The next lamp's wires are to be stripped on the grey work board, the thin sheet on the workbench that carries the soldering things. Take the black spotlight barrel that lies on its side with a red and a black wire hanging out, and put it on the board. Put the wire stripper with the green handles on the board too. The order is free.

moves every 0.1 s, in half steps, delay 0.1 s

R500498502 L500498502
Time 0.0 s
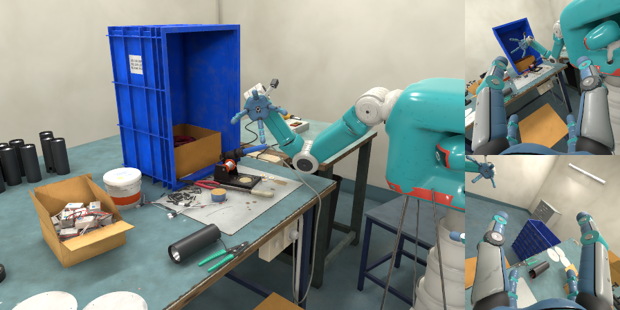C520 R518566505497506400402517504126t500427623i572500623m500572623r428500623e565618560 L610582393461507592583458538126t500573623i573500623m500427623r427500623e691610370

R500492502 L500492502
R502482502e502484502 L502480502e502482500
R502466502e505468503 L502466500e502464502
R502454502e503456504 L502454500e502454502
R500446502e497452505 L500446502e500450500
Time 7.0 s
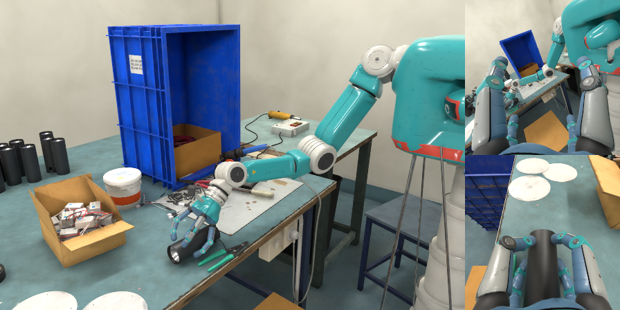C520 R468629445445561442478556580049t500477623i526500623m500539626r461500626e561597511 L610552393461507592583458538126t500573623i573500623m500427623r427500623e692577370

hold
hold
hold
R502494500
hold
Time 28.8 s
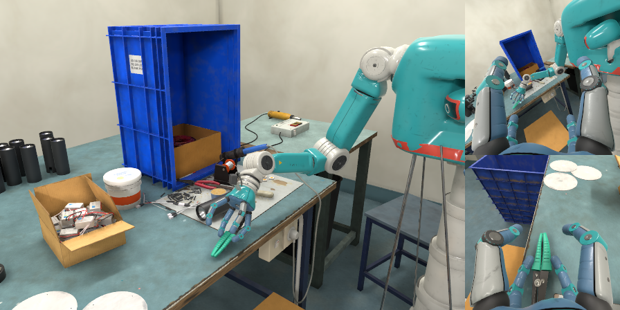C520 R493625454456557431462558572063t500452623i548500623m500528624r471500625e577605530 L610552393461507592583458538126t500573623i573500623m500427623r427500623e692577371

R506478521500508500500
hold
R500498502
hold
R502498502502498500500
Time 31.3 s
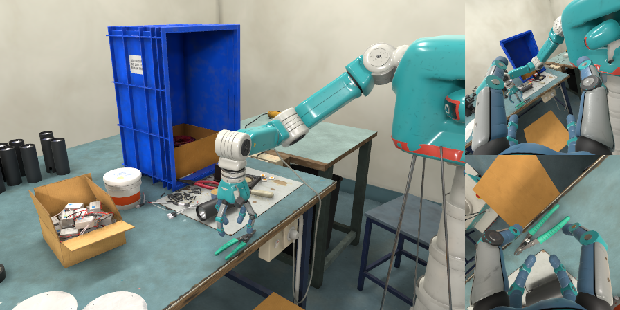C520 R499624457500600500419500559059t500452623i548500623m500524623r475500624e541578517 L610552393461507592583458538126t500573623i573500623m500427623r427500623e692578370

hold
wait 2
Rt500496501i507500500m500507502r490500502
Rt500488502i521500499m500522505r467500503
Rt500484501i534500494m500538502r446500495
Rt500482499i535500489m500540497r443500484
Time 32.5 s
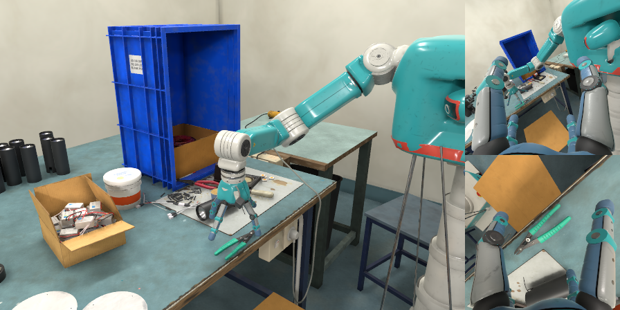C520 R499624457500600500419500558126t500428623i594500611m500572623r405500610e541578517 L610552393461507592583458538126t500573623i573500623m500427623r427500623e692577370

R502500500t500513500m500488500
R502506500
R502510500t500510499m500490499
R502512500t500506500m500490500
R502514500t500505500m500489500
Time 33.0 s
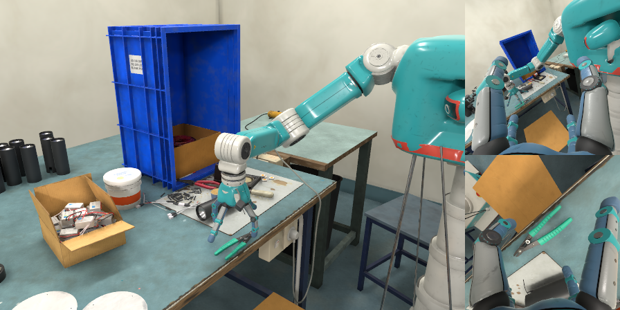C520 R500626457500600500419500558103t500442623i596500609m500558623r405500610e541578516 L610552393461507592583458538126t500573623i573500623m500427623r427500623e692577370

R504516499t500505500m500488500
R504514499t500506500m500489499
R504514499t500507500m500488495
R502514500t500508500m500488491
R502512500t500508499m500493494
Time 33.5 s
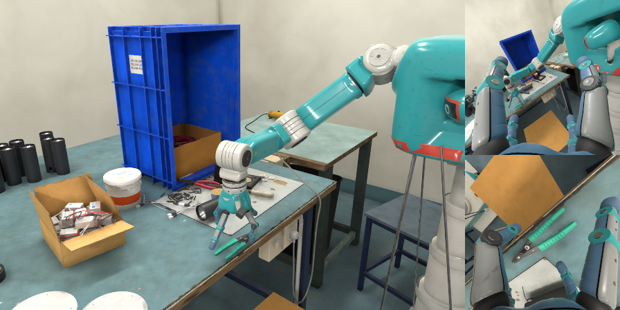C520 R500630456500600500419500558075t500451623i596500609m500540620r405500610e542579516 L610552393461507592583458538126t500573623i573500623m500427623r427500623e692577370

R502508500500502502500t500508497m500496495
R502506500t500509494m500497496
Rt500510491
R500498502t500505495
Rt500503496
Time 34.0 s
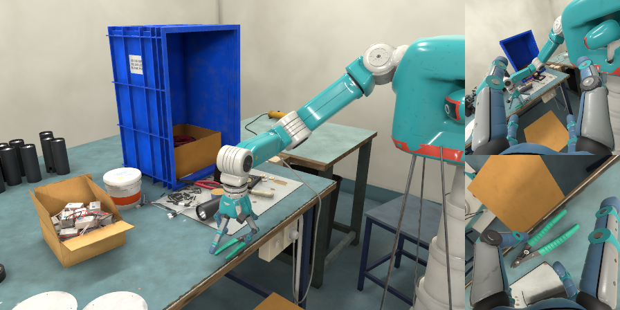C520 R500633456500600500419500559053t500466616i596500609m500532612r405500610e543580515 L610552393461507592583458538126t500573623i573500623m500427623r427500623e692577370

hold
R500500502t500502499m500498499
R501508504t500504501i498500501m500491497r501500500
R503518506t500501500i500500499m500500501r498500498
R503522504t500500498i501500499m500502501r497500497
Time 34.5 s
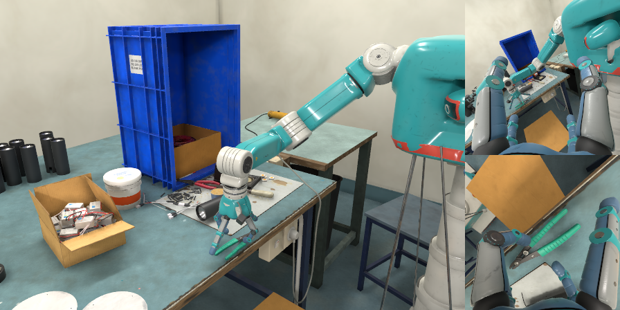C520 R500634456500600500419500559045t500469614i595500610m500528611r407500611e543580515 L610552393461507592583458538126t500573623i573500623m500427623r427500623e692577370

R502520502t500499498r498500498
R500514502r498500498
R499510504
R495504505m500501500r498500498
R493500507
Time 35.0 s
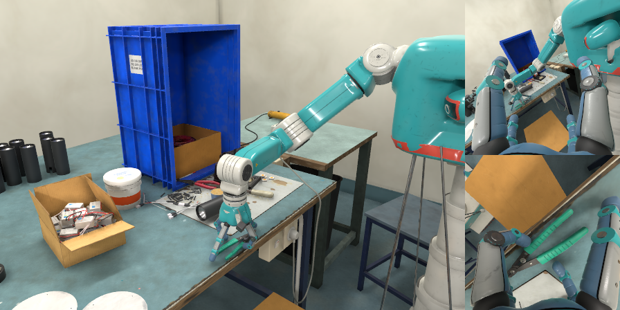C520 R500639457500600500419500559049t500469612i597500608m500531612r407500612e544581515 L610552393461507592583458538126t500573623i573500623m500427623r427500623e692577370

R491498508
R492500510r496500496
R495502505
R498504502
hold
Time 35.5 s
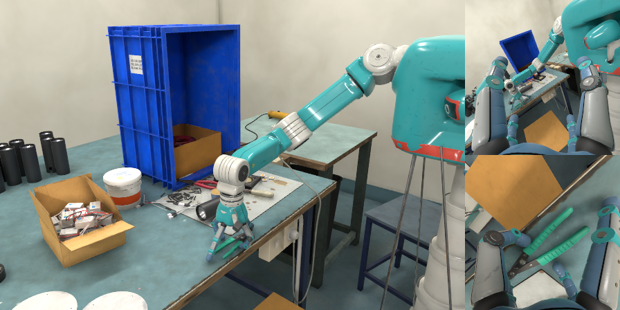C520 R498640458500600500419500559050t500469612i597500608m500532612r408500612e543581515 L610552393461507592583458538126t500573623i573500623m500427623r427500623e692577370

hold
R500500502
hold
Rt500504500m500496499
Rm500495499
Rt500499500
Rm500495500
Rm500495500
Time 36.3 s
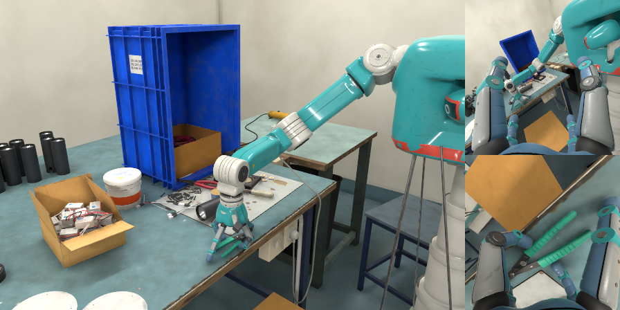C520 R498640458500600500419500559043t500471611i597500608m500527611r408500612e543581515 L610552393461507592583458538126t500573623i573500623m500427623r427500623e692577370

Rm500495500
Rt500501501i499500501m500498499
Rt500503499i497500503m500496497r498500498
Rt500505499i495500504m500493496r501500501
Ri495500504m500494497r504500503
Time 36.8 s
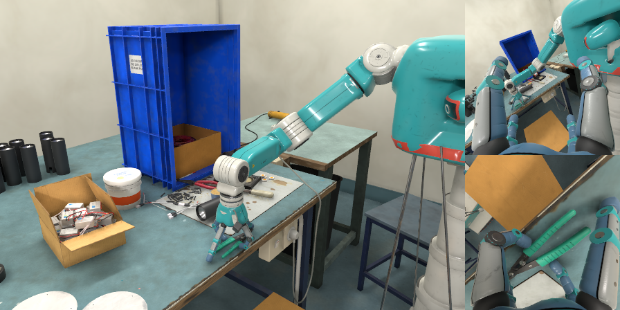C520 R498641458500600500419500559039t500471611i595500609m500523610r408500612e543581515 L610552393461507592583458538126t500573623i573500623m500427623r427500623e692577370

Rt500504498i495500504m500495498r505500503
Rt500506498i495500504m500494499r505500504
Ri495500504r506500504
Rt500505499i495500504m500495499
Rt500504499i495500504m500495499
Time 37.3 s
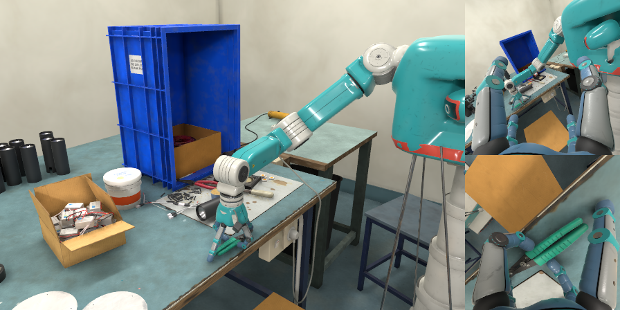C520 R498640458500600500419500559029t500476610i592500612m500518610r411500614e543581515 L610552393461507592583458538126t500573623i573500623m500427623r427500623e692577370

Rt500504498i495500504m500495498r506500504
R502496502t500505498m500494498
R502490502i494500505
R500484502t500505498i493500505m500493497r506500504
R498480502t500504499i495500503m500496499r506500503
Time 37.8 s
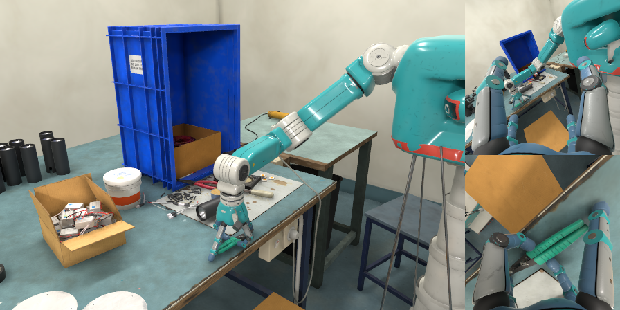C520 R498639458500600500419500559027t500477610i588500615m500517611r414500617e543581516 L610552393461507592583458538126t500573623i573500623m500427623r427500623e692577370

R498476502i498500501r503500502
R497476507t500503499m500498499
R497480509i499500500m500496498
Rt500503498r498500499
Ri498500501m500494497
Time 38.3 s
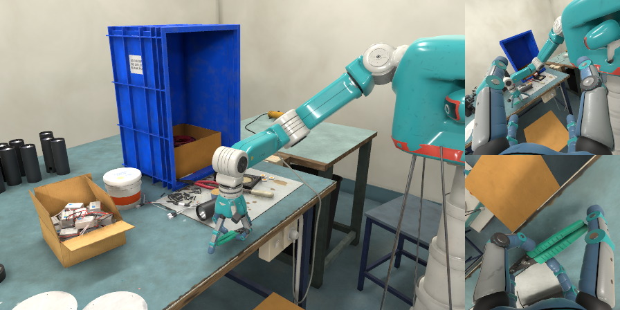C520 R497635460500600500419500559027t500477611i584500618m500518612r418500619e542579517 L610552393461507592583458538126t500573623i573500623m500427623r427500623e692577370

Rt500504498i497500502
Ri495500503m500493496
R504496511t500505497i495500503m500492496e507508507
R509496531502502502500t500506497m500491496
R515496550503504504500i497500501m500492496
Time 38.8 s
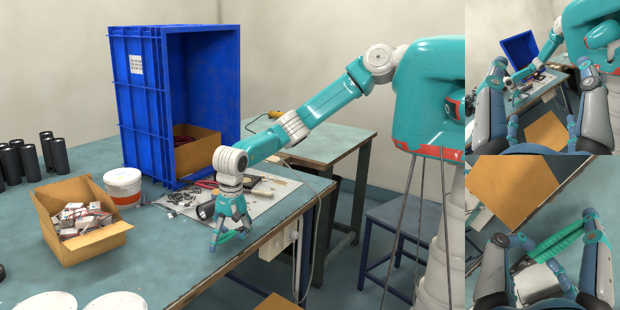C520 R498635461500600500420499559027t500477611i579500620m500517611r415500618e542580518 L610552393461507592583458538126t500573623i573500623m500427623r427500623e692577370

R517494562503506506500
R517494564505506505500
R517496566505506505500i498500501r501500500
R517500564505506505500e520508559
R516506558505506505500i498500501r502500501
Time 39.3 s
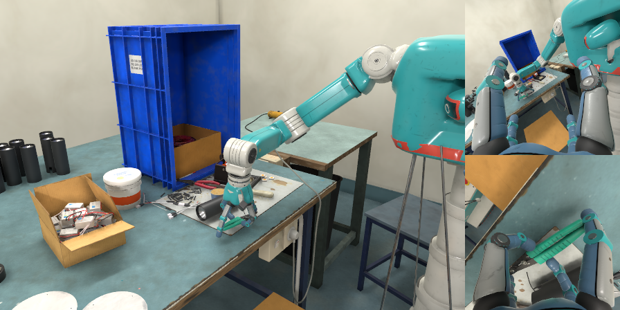C520 R502634478494600505423493563026t500477611i577500621m500517611r416500618e545582534 L610552393461507592583458538126t500573623i573500623m500427623r427500623e692577371

R514512544503504504500r504500502
R506520525502502502500r505500503
R504520510
R502510502
R502504502
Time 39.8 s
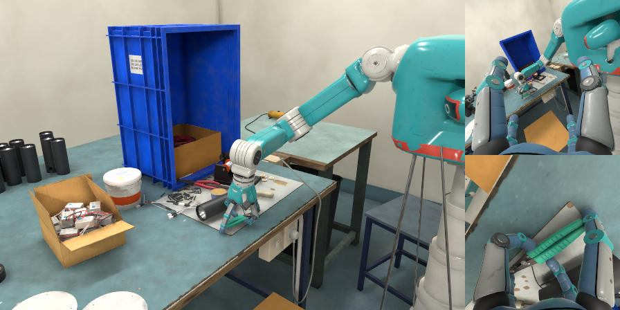C520 R503638486492599507425489565026t500477611i579500620m500517612r418500619e549583542 L610552393461507592583458538126t500573623i573500623m500427623r427500623e692577370

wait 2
R501502504r503500501
R497502507t500503499i499500501m500497499r501500501
R495502507t500499500i499500500m500501500r499500500
R497502507t500498500i499500500m500502500r501500500
Rt500497499m500503499
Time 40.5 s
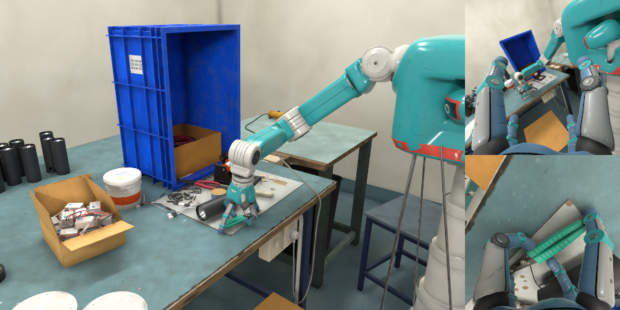C520 R503639486492599507425490565029t500476612i580500619m500519612r416500618e549583542 L610552393461507592583458538126t500573623i573500623m500427623r427500623e692577370

Rt500496499i499500501m500503499r499500499
Rt500492500i502500499m500511499r496500497
Rt500489504i509500495m500514500r495500497
Rt500490505i511500493m500514501r490500493
Rt500499501i514500490m500506501
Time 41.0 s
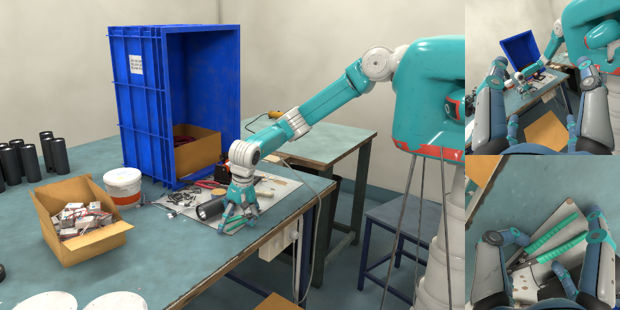C520 R503639487492599507425490565052t500465613i586500616m500531612r414500616e549583543 L610552393461507592583458538126t500573623i573500623m500427623r427500623e692577370

R500498500t500504499i508500493m500501501r493500494
Rt500504498i504500496r496500496
Rm500498500
Rm500498500r498500498
Rr499500500
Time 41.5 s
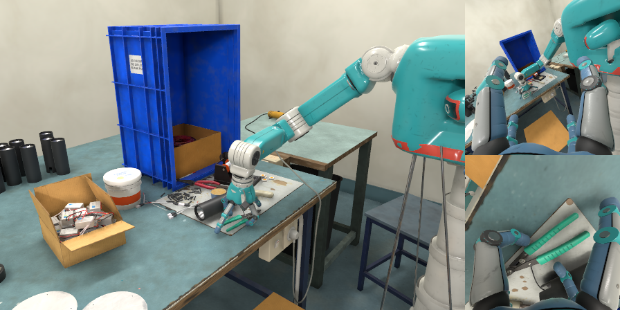C520 R503639487493599507425490565052t500468613i596500609m500533613r405500609e549583542 L610552393461507592583458538126t500573623i573500623m500427623r427500623e692577370

hold
hold
hold
R500474500
R502450500498500502500t500501500
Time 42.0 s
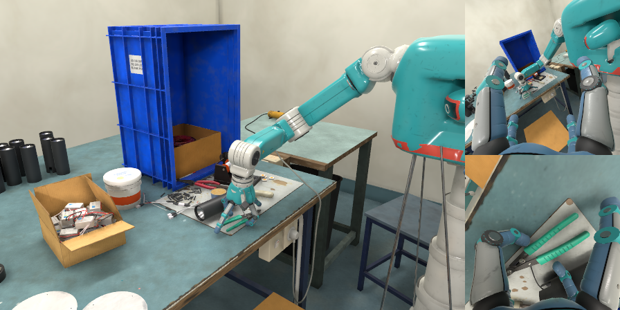C520 R503639487493599507425490565051t500467613i596500608m500532613r404500609e549583542 L610552393461507592583458538126t500573623i573500623m500427623r427500623e692577370

R506428499493502505500r500500499e497486521
R516418497487504506500e503490528
R522430496480504512500r499500499e515496540
R526448498474504517500r498500498e529504548
R530458497472504517500r498500498e537510548
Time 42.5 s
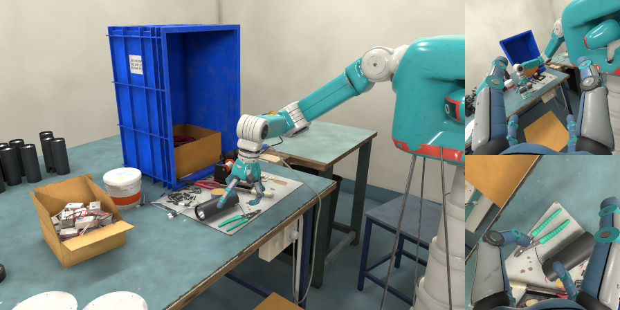C520 R506621486485599495427492568050t500468613i596500608m500532613r406500611e549580549 L610552393461507592583458538126t500573623i573500623m500427623r427500623e692577370

R532460495472504517500r497500497
R528462495472506517500i500500501r498500498
R524466498474506517500
R522472498480504514500
R516478497484502511500r498500498
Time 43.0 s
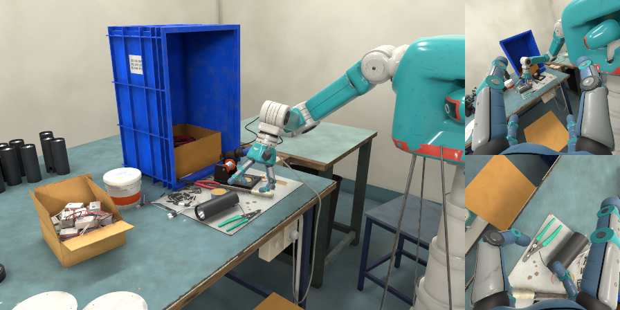C520 R513611485469591473432498573050t500468613i596500608m500532613r407500612e559583561 L610552393461507592583458538126t500573623i573500623m500427623r427500623e692577370

R508486499
Rr498500498
Ri500500499r498500498
Rr498500498
R502498502i501500499r498500498
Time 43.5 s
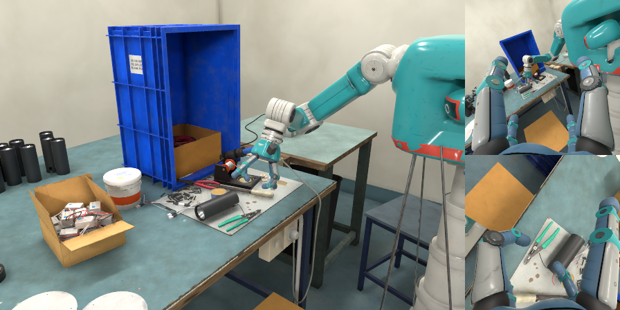C520 R514608484465588468432500573050t500468613i595500609m500532613r409500613e563583564 L610552393461507592583458538126t500573623i573500623m500427623r427500623e692577370

hold
hold
Rr496500497
hold
hold
Rr497500497
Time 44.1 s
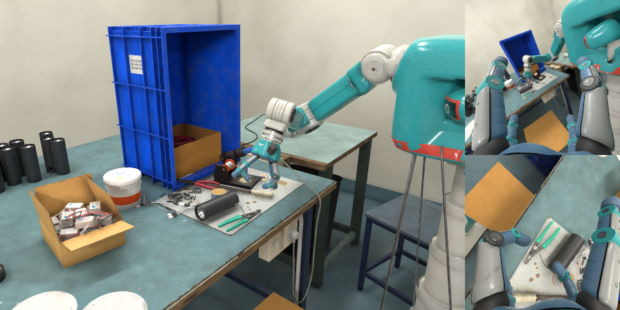C520 R514609484466588468432500573050t500468613i596500608m500532613r407500612e563583564 L610552393461507592583458538126t500573623i573500623m500427623r427500623e692577371

Rr497500497
Rr497500497
hold
hold
hold
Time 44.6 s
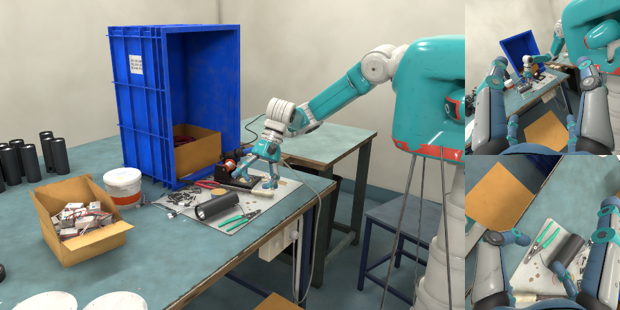C520 R514609484466588468432500573050t500468613i596500608m500532613r407500611e563583564 L610552393461507592583458538126t500573623i573500623m500427623r427500623e692577371

done
